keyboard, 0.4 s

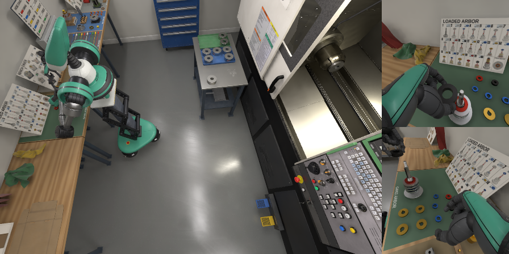R -1320 1165 1084, 44 86 -24, -47 0 -88, 28, tips 15 17 124, 15 77 125, 6 44 74, -10 40 66, -21 39 59. L -1166 1122 782, -33 87 36, 74 0 68, 29, tips 15 -15 124, 14 -74 125, 6 -45 63, -11 -43 56, -22 -42 51. Base. Camera 1361, -2 90 43, 100 2 0

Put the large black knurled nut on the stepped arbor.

R> x1 L> a24 f12 w25 x15
